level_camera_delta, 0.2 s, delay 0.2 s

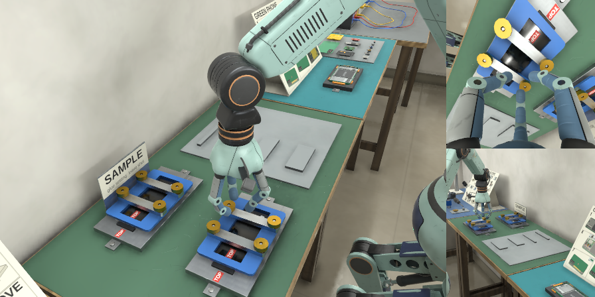R 15 476 520, 0 100 0, -94 0 33, 33, tips 0 -25 146, 22 12 147, -21 12 147. Base. Camera 554, -1 56 83, 100 2 0

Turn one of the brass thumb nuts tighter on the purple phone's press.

R485520526500446500500t500501500i501499500m500500500 B500500500
